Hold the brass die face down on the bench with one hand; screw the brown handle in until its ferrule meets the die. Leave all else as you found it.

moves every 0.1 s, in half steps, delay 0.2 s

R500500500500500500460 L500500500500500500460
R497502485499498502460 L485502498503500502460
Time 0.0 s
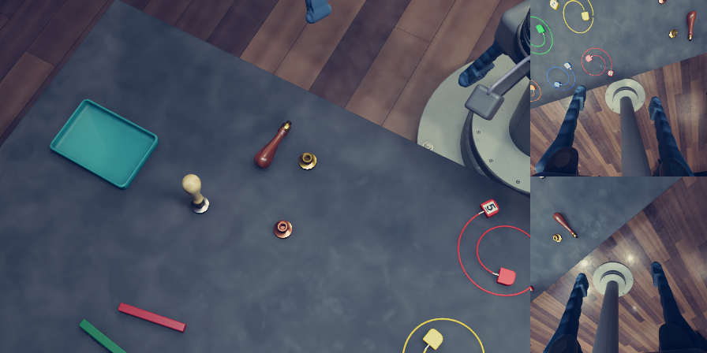C568 R494704401500600500448500586124e501637485 L554692340500600500448500585124e622639293

R495506460496494502460 L459504495507502504460
R491514423495488504460 L423508493515502506500
R486522392493480505460 L389512489523504511460
R484530368491474508460 L365516486530506515460e449558535
R483538358489470512460 L354522485536506518460e444566544
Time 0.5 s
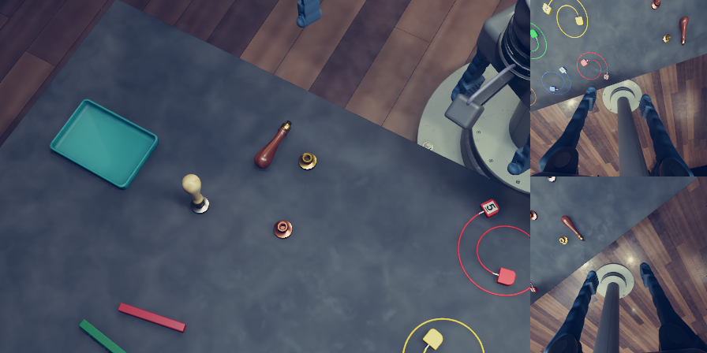C568 R493705395499600498445501584084e501638481 L547692340498600505449495586084e620641294

R482552360487466515460 L354528485538508522467e446572550
R482570367483460518472 L359534488541508526500
R484580391483460518500 L376540491544508528500
R491586423486466517500 L396544493546506529500
R494568455489476515500 L422548494541504526500
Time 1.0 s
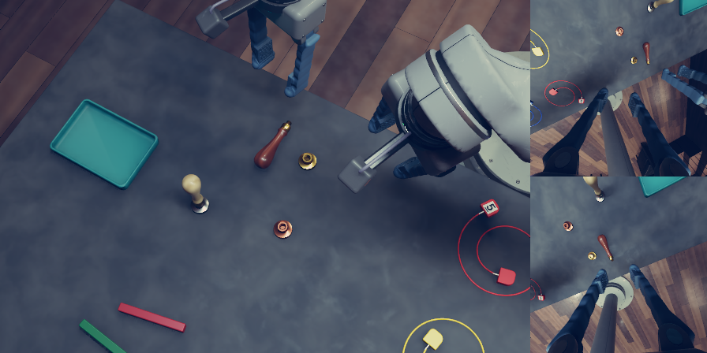C568 R489714369493599490428502570043e506646459 L520697337488595529455468584042e609652303

R497544477 L449548496533504524500
L471538497520502517500
L485524498
hold
hold
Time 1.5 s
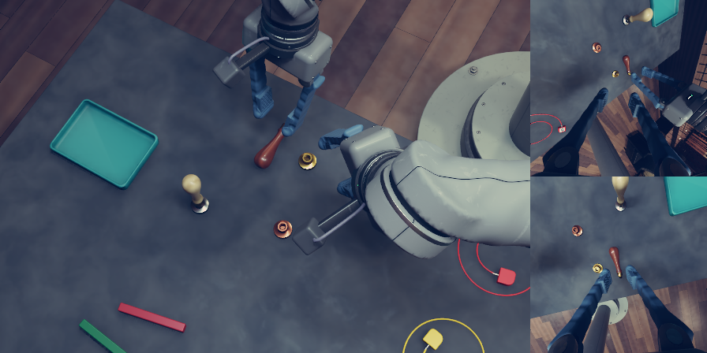C568 R488724361488598484420500560030e510655454 L507705336477583551464444575042e605662310

hold
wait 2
L500500500502500501500
hold
hold
L500500500500500500500
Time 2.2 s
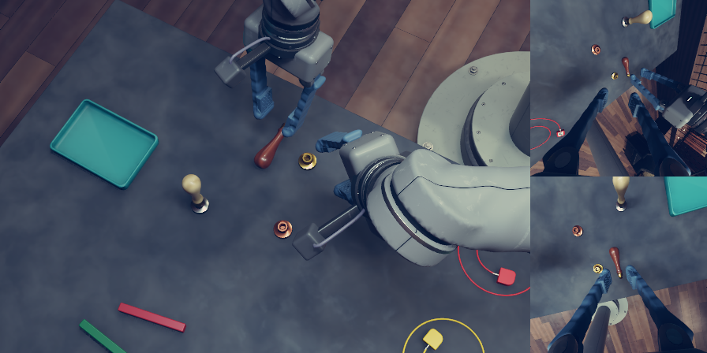C568 R488725361488598483420500559030e510655454 L507706336476582552465442574042e605664311

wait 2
R499516497500494500500
R500532496500490500500
R500546493500486500500
R501550494500488500500
R500548496
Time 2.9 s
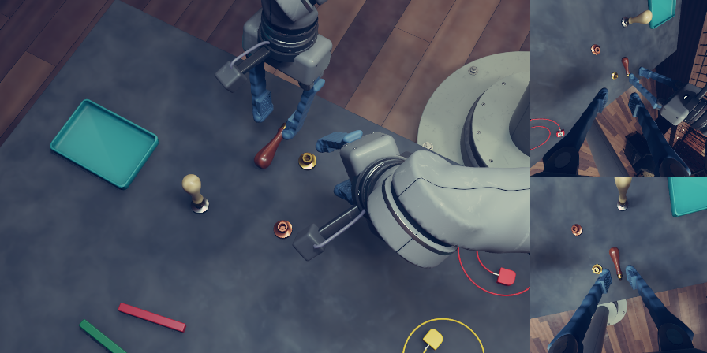C568 R488727361488598483418500557030e511656454 L507706336476582552465442574042e605664311

R499542497
R500536500
R500528500
hold
hold
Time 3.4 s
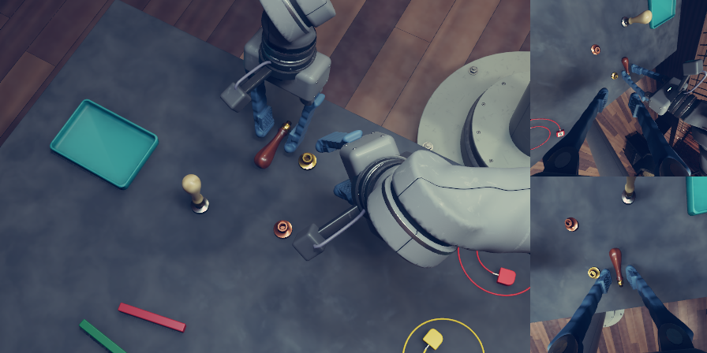C568 R488736360489598483415500553030e513660452 L507706336476582552465442574042e605664311

hold
hold
R500504500
R500504500500500500470
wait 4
R500502500
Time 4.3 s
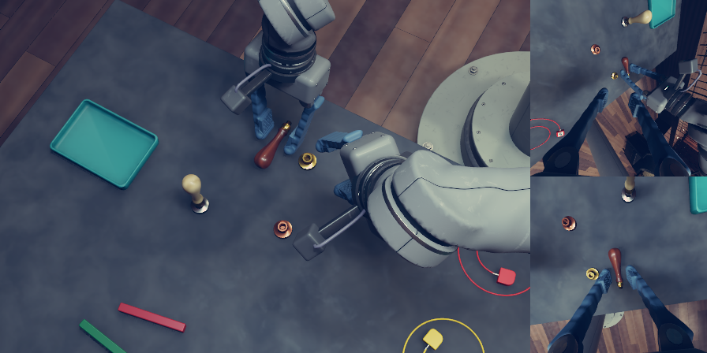C568 R488737360489598483415500553025e514661452 L507706336475582552465442574042e605664311

R500498500
R501482498
R504462498498498499500
R506444494490486497500
R508438491481472493500
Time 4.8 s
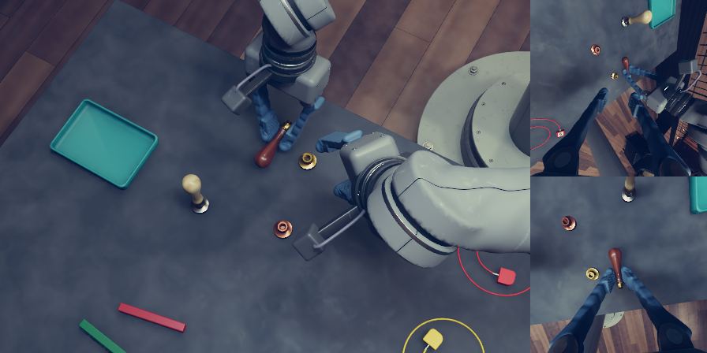C568 R488736360489598483415500553012e514661452 L507706336476582552465442574042e605664311

R510442487471460490500
R513450485465454489500
R516460481459452490500
R518466481456450493500
R522474478455450494500
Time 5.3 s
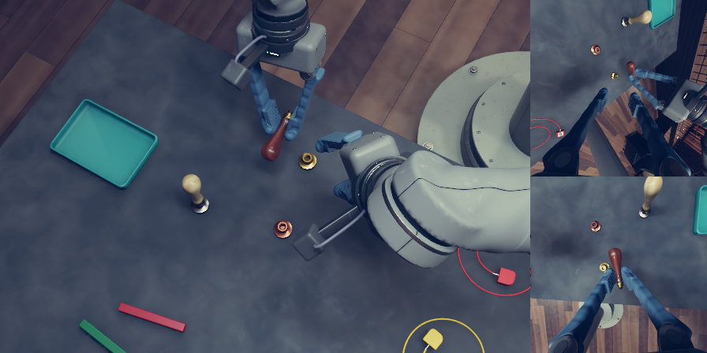C568 R490726358499594467407511534012e511660459 L507706336475582552465442574042e605664311

R520478477454452496500
R521484475452454500500
R523488476451456501500
R524494475447458504500
R524498475446458506500
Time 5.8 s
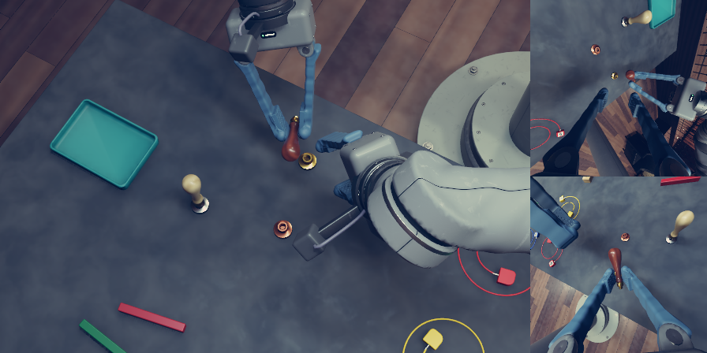C568 R494721353517581443402519497012e512667468 L507706336475582552465442574042e605664311

R527502474445460507500
R527504474447464508500 L499500502
R525506477451470509500 L494506510
R520506482458478508500 L488512521
R512504486472486505500 L488512521
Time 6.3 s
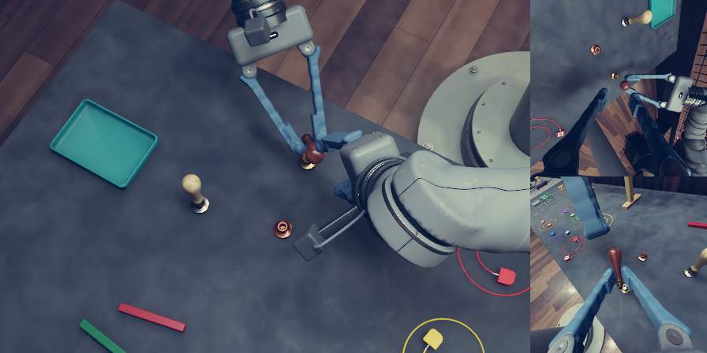C568 R499721348533558425406509466012e519678470 L507706336475582552465442574042e605664311

hold
hold
hold
hold
hold
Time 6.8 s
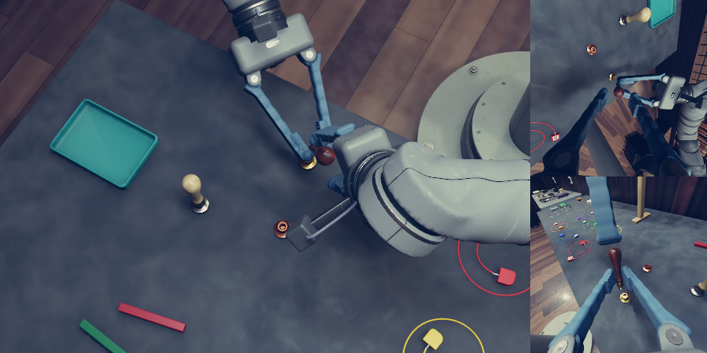C568 R501721346537547420409500458012e523683467 L505707339476582552465442574042e604665312

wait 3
L496512507
L492524514
L488534521
L486538524
L489534523
L492528518
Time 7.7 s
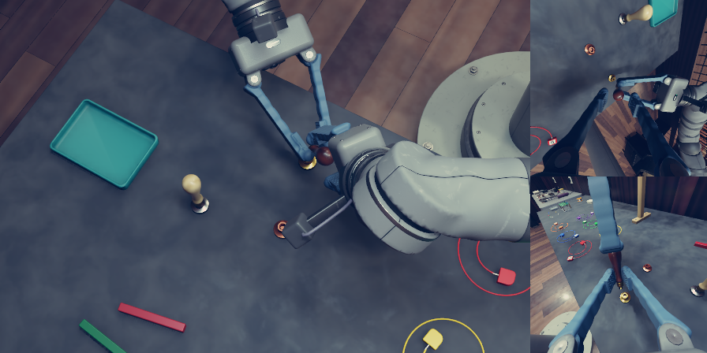C568 R501721346537547420409500458012e523683467 L504711341476582552465442574042e603666314

L496518511500500500500
hold
L498504503
L499502502500500500460
L500500500500500500460
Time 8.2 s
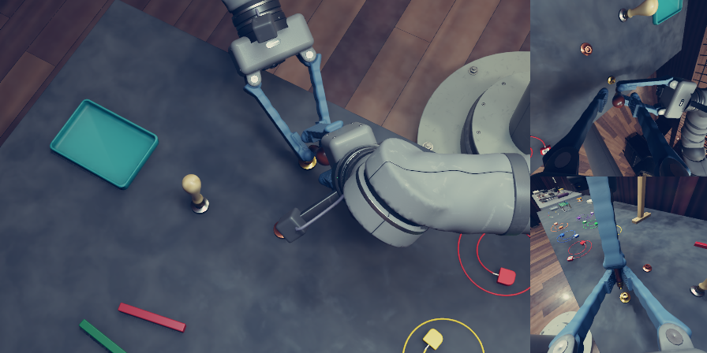C568 R501721346538547420409500458012e523683467 L503715344476582553465442574042e601668316

L500500500500500500460
hold
L500500500500500500465
hold
hold
hold
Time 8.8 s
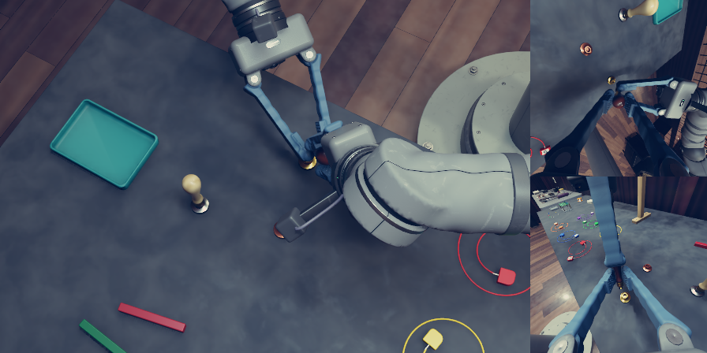C568 R501721346538547420409500458012e524683467 L502715344476582553465442574019e601668316

hold
hold
hold
R500500500499500502530
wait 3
R502500501500500500500
hold
R498504508
R493510517503500502500
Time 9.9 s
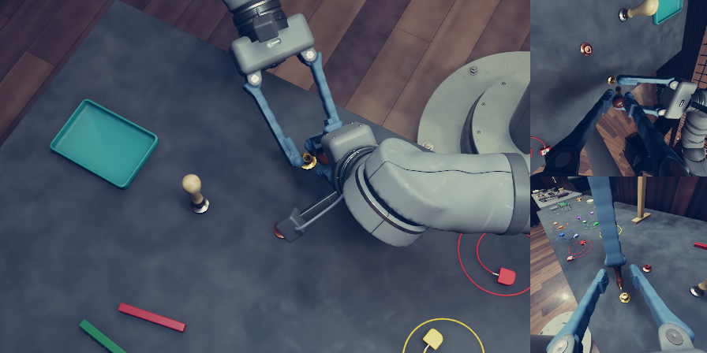C568 R501721346537547420409500458042e524684468 L502715344476582553465442574019e601668316

R485518526508500502500 L498498503493500496500
R482524531511500504500 L494496510482500492500
R482528527515500506500 L489492515470500485500
R486532520518500508500 L487492518462500482500
R492536507520500509500 L487492518460500481500
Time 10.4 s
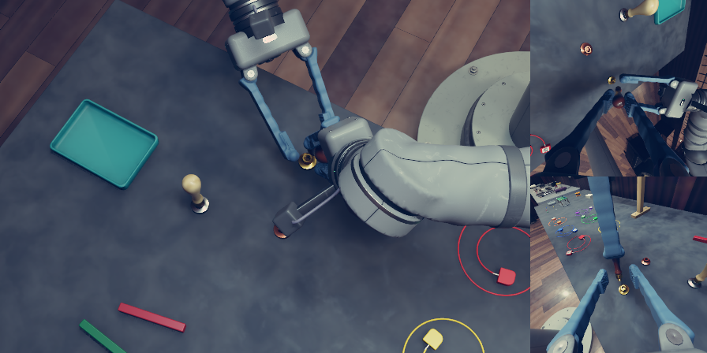C568 R499724350537551422409500458042e523683469 L502715345478584549464446576019e600667317

R498540496520500509500 L487496518458500480500
R502538489518500508500 L488498516457500482500
R504536486514500508500 L489498519457500482500
R504532489 L489500519457500482500
R502526492505500503500 L489502519458500480500
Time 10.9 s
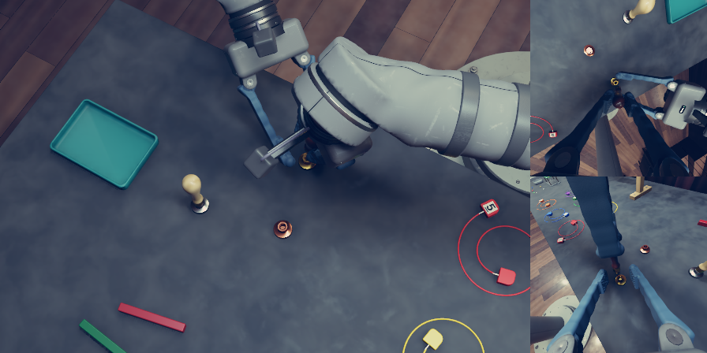C568 R498731351534562429409500458042e522681467 L500714348489596524459473587019e590659321

R503518495 L491504516463500483500
hold
R501504498
hold
hold
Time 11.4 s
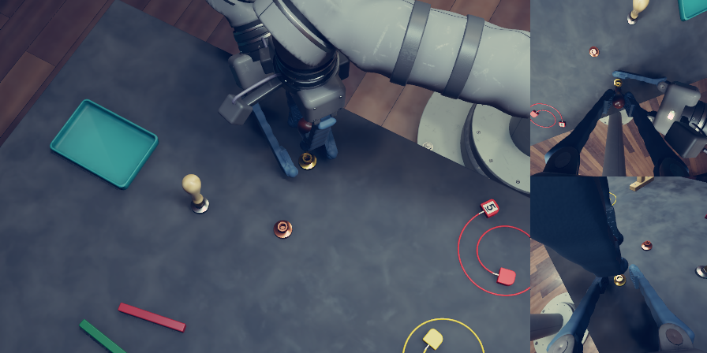C568 R499735349533564431409500457042e522681464 L498715351500600501457499590019e580653331

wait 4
R500504500500500500490
R500506500500500500490
R500506500500500500490
hold
hold
R501506498500500500488
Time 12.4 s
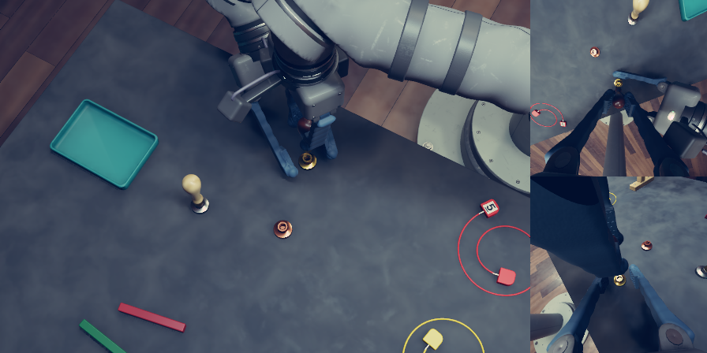C568 R499735349533564431409500457040e522681464 L498715351500600500457500590019e579652332

hold
hold
hold
hold
hold
hold
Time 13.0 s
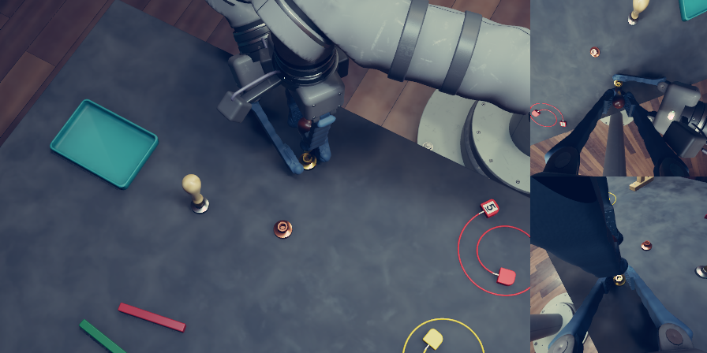C568 R499735349533564431409500458023e522681464 L498715351500600500457500590019e579652332

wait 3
L500510500
L500520500
L500528500
L498530499
L499524497
L499518497
L500512500
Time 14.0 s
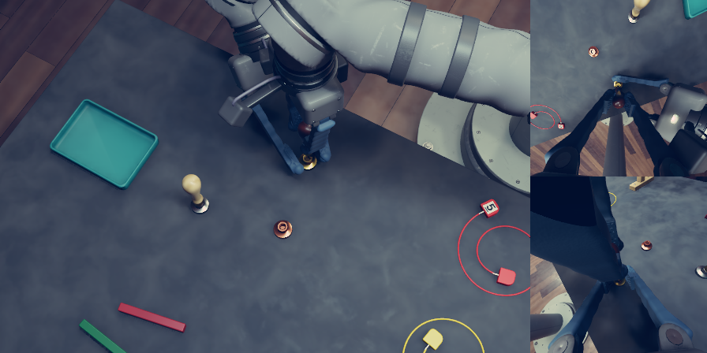C568 R499735349533564431409500457023e522681464 L498718352500600500458500591019e579654332

L500508500
L500506500
L500506500
hold
hold
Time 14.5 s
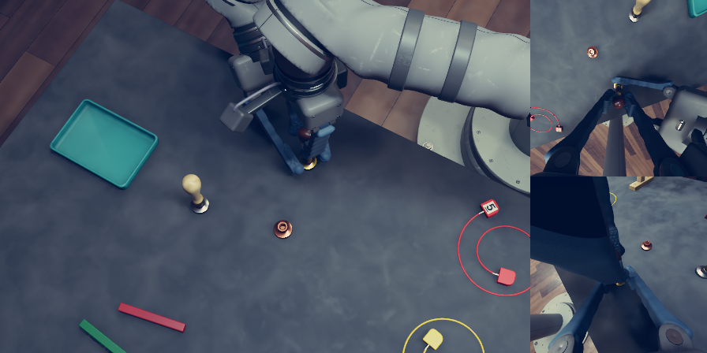C568 R499735349533564431409500457023e522681464 L498721351500600500457500590019e579655333

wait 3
L500502500500542500500
L500502500500586500500
L500502500500622500500
L500502500500638500500
L500502500500642500500
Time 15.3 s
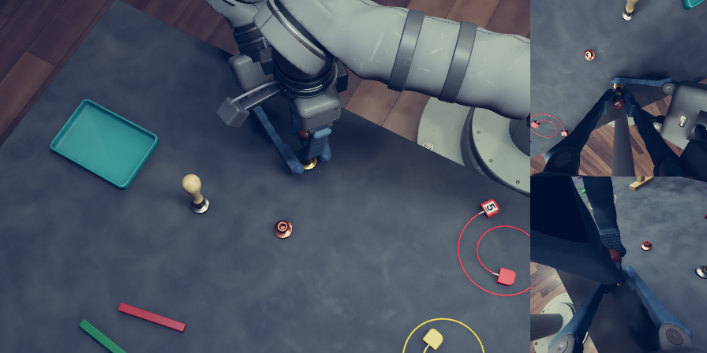C568 R499735349533564431409500458023e522681464 L498721351500600500473500596019e579656333

L500502500500644500500
L500502500500644500500
L500502500500644500500
L500502500499644502500
L500502500499644502500
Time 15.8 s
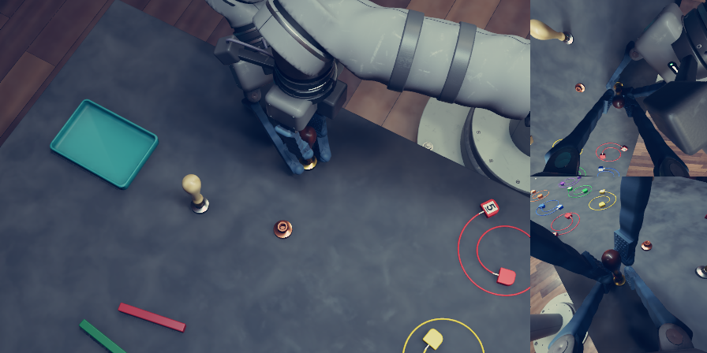C568 R499735349532564431409500458023e522681464 L498721351500600500561499579019e580657334

L500502500500644500500
L500502500500644500500
L500502500500644500500
L500502500500646500500
L500502500500646500500
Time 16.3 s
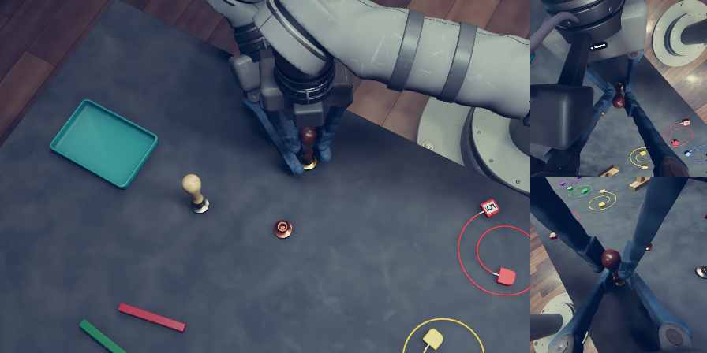C568 R499735349533564431409500458023e522681464 L498721351500600500600500495019e580659335

L500502500500644500500
L500502500502644501500
L500502500502644501500
L500502500502644501500
L500502500500644500500
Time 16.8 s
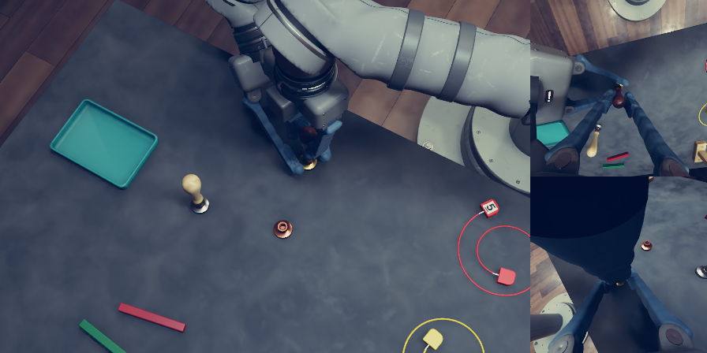C568 R499735349533564431409500458023e522681464 L498721351500600499553500415019e580660336

L500502500500644500500
L500502500500638500500
L500502500500602500500
L500502500500560500500
hold
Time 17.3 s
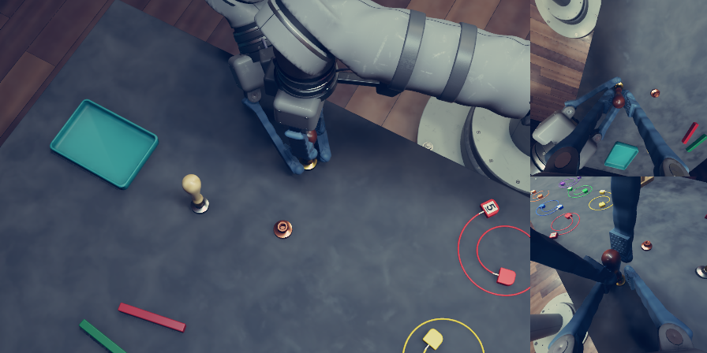C568 R499735349533564431409500458023e522681464 L498721351500600500461500408019e580661336

hold
hold
hold
L500502500501500498513
hold
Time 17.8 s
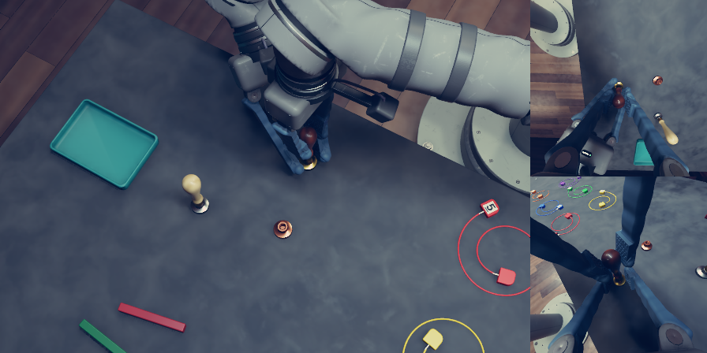C568 R499735349533564431409500458023e522681464 L498721351500600500438500421019e580662336

hold
hold
L500500500500494500500
L500498500500456500500
L500498500500414500500
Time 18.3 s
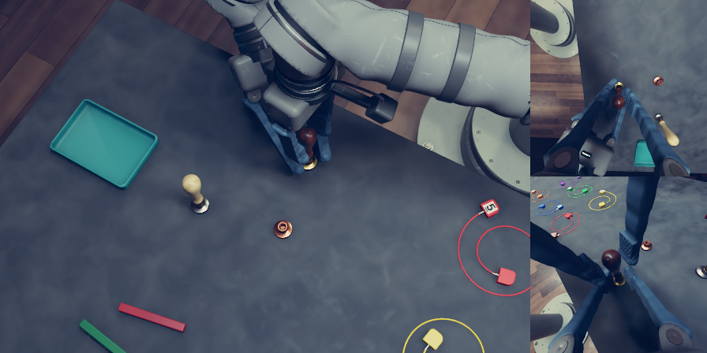C568 R499735349533564431409500458023e522681464 L498721351500600500438500421032e580662337

L500498500500378500500
L500500500500362500500
L500500500500354500500
L498500499500352500500
L498498499500352500500
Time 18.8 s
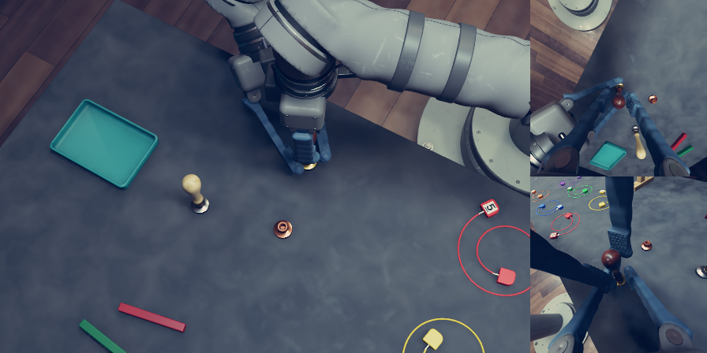C568 R499735349533564431409500458023e522681464 L498721351500600500496500400032e580661336

L500498500498352499500
L500498500498352499500
L500500500500352500500
L500500500500352500500
L500500500500352500500
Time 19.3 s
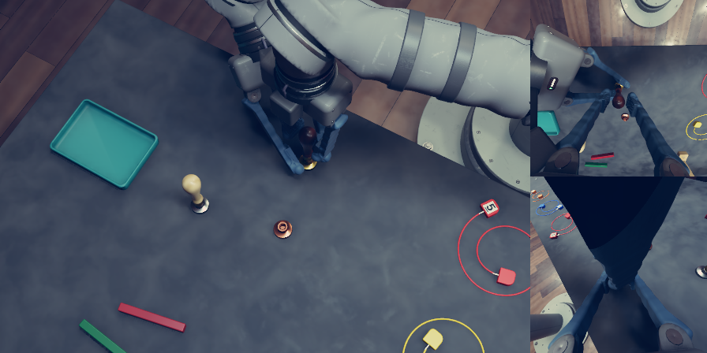C568 R499735349533564431409500458023e522681464 L498721351500600500587500451032e580660336

L500500500500352500500
L500500500500352500500
L500500500500352500500e498486492
L500498500500352500500
L500498500500352500500
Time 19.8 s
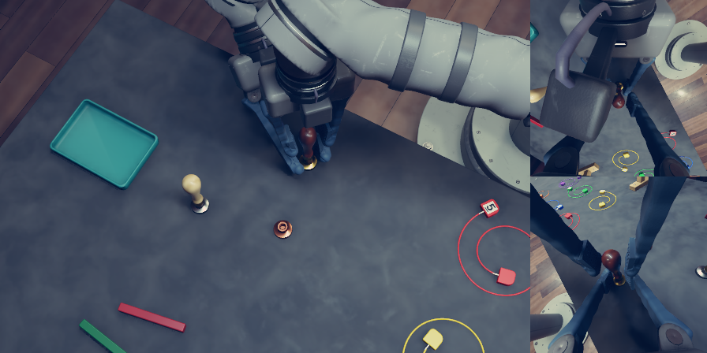C568 R499735349533564431409500458023e522681464 L498721351500600500593500536032e580659335

L500498500500352500500
L500500500501352498500
L498500499501350498500
L500500500500350500500
L500498500500352500500
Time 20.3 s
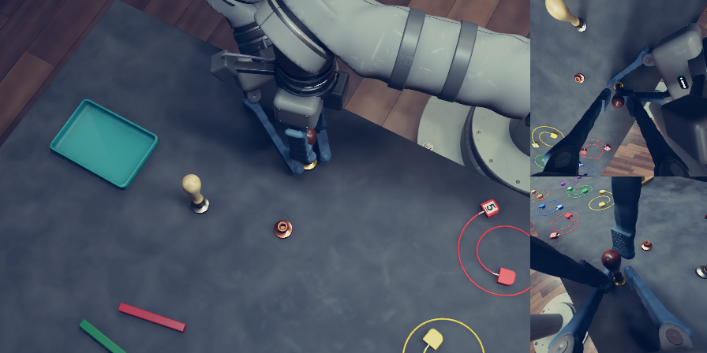C568 R499735349533564431409500458023e522681464 L498721351500600500521500598032e580657334

L500498500500352500500
L499498497500352500500
L500500500500352500500
L500500500500352500500
L500500500500352500500
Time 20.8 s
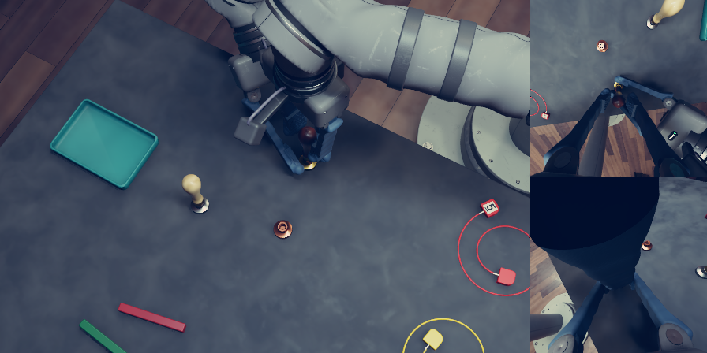C568 R499735349533564431409500458023e522681464 L498720351500600500429500571032e579655333

L500498500500358500500
L500498500500396500500
L500500500500438500500
hold
L500500500500492500468
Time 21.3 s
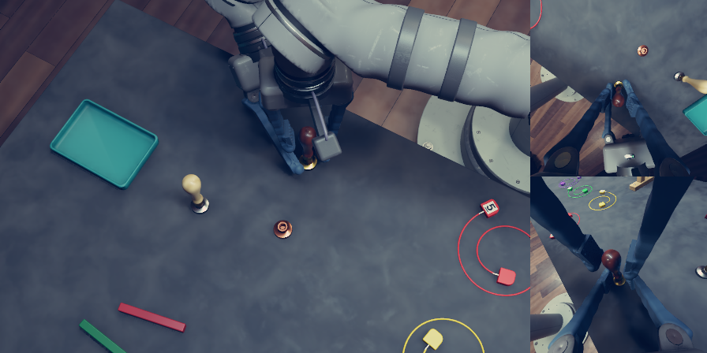C568 R499735349533564431409500458023e522681464 L498720351500600500401500490032e579653332

hold
hold
hold
hold
hold
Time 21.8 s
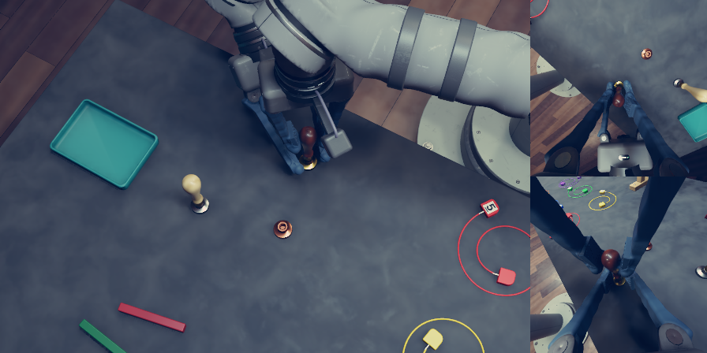C568 R499735349533564431409500457023e522681464 L498720351500600500401500483021e579653332

L500500500500506500500
L500500500500544500500
L500500500500586500500
L500500500500622500500
L500500500502638501500
L498500499502646501500
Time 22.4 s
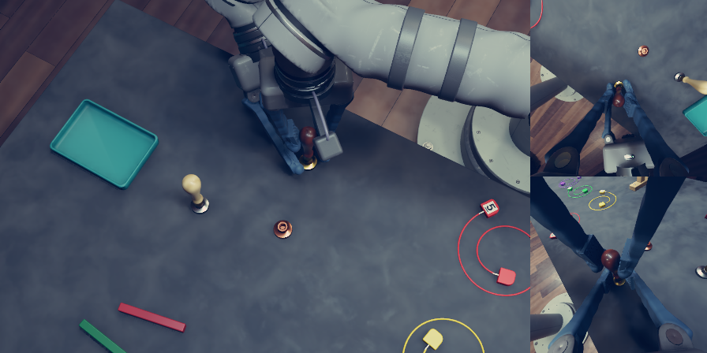C568 R499735349533564431409500458023e522681464 L498720351500600500400500500020e579653332

L498500499502648501500
L498500499500648500500
L500500500500648500500
L499500502500648500500
L499500502500650500500
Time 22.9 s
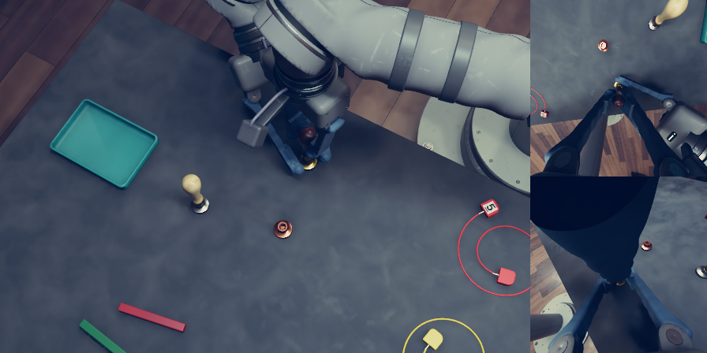C568 R499735349533564431409500458023e522681464 L498720351500600500442500582020e579655333

L499500502502650501500
L499500502502650501500
L499500502502648501500
L500500500500648500500
L500500500500648500500
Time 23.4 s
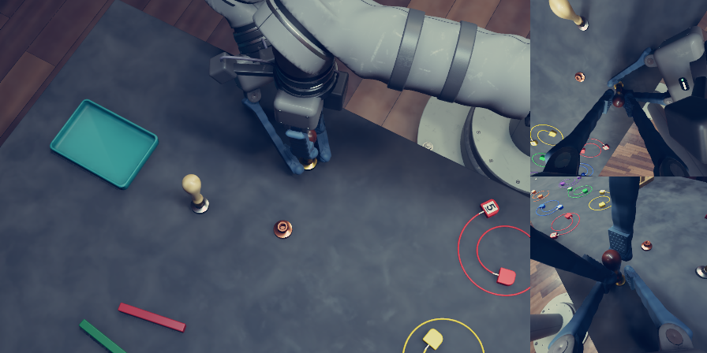C568 R499735349533564431409500458023e522681464 L498720351500600500537500593020e580657334

L500500500500650500500
L500500500500650500500
L500500500500650500500
L500500500500648500500
L500500500500648500500
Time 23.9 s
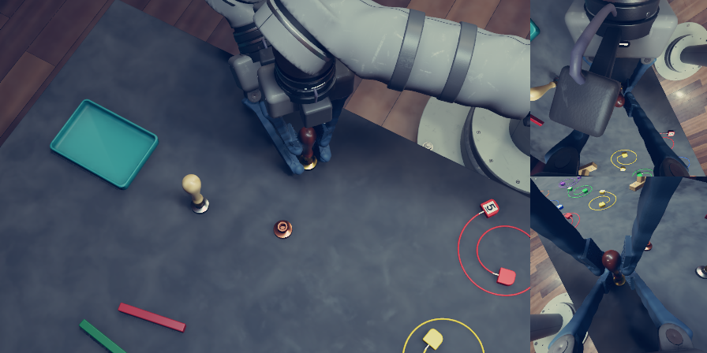C568 R499735349533564431409500457023e523681464 L498720351500600500598500519020e580659335

L500500500500648500500
L500500500500648500500
L500500500502648501500
L500500500502650501500
L500500500502650501500
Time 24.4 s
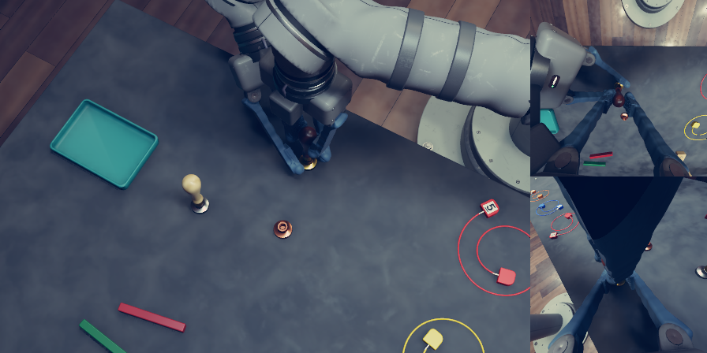C568 R499735349532564431409500457023e522681464 L498720351500600500570500429020e580660336

L500500500500650500500
L500500500500648500500
L500500500500642500500
L500500500500604500500
L500500500500562500500
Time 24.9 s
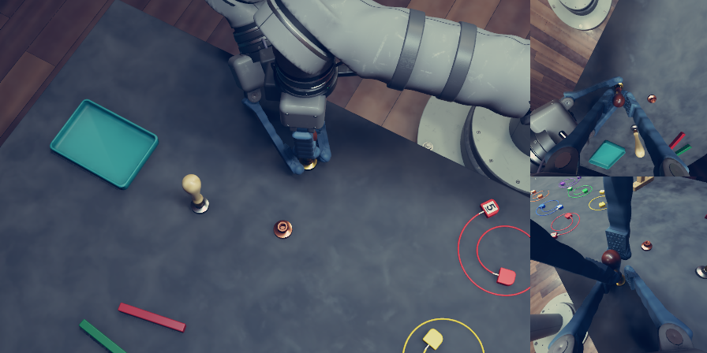C568 R499735349533564431409500458023e523681464 L498721351500600500478500402020e580661337

hold
hold
hold
hold
L500500500501500498512
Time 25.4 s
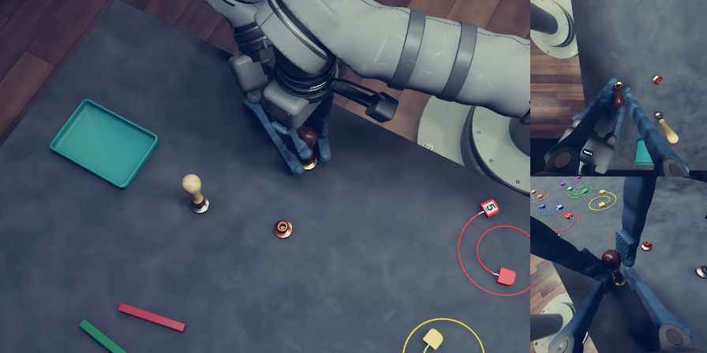C568 R499735349533564431409500458023e523681464 L498721351500600500437500422020e580662337

hold
hold
hold
hold
hold
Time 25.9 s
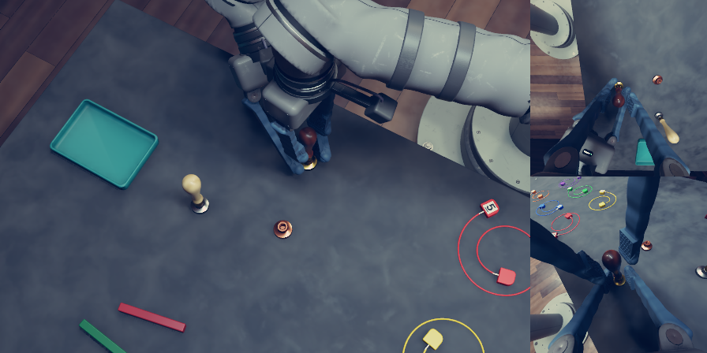C568 R499735349533564431409500458023e522681464 L498721351500600500437500423032e580662337

L500500500500492500500
L500500500500456500500
L500500500500414500500
L500500500500378500500
L500500500500360500500
L500500500500354500500
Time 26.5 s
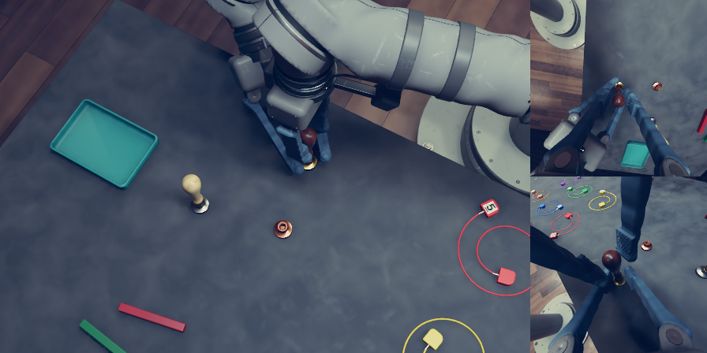C568 R499735349533564431409500458023e522681464 L498720351500600500458500409032e580661337

L500500500500352500500
L500500500500352500500
L500500500498352499500
L498500499498352499500
L498500499498352499500e498488492
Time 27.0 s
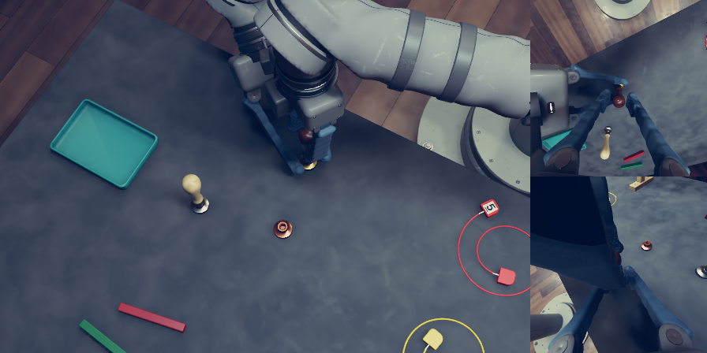C568 R499735349533564431409500458023e522681464 L498721351500600501552500414032e580661336

L500500500500352500500
L501500498500352500500
L500500500500352500500
L500500500500350500500
L500500500500350500500
